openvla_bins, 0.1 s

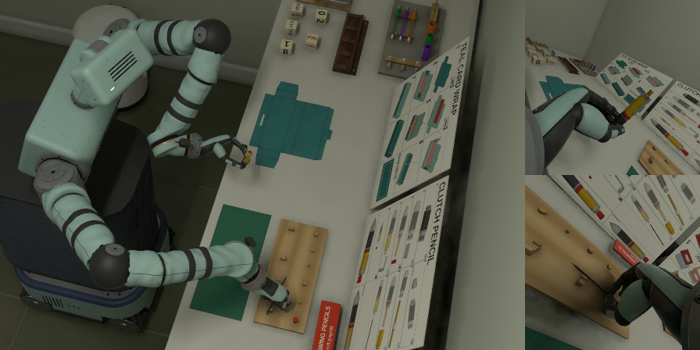R 29 308 1897, -2 54 84, 91 37 -21, 0, tips 14 31 90, 16 44 91, 6 37 60. L -49 -34 1982, 74 66 -9, -63 65 -42, 10, tips 11 -28 104, 17 -50 105, 3 -51 104. Base. Camera 1777, 2 -53 -84

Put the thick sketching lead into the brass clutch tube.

128 128 128 128 128 128 2 128 128 128 128 128 128 128 128 127 128 128 128 128 128 128 0 128 128 128 128 128 128 128 128 128 128 128 128
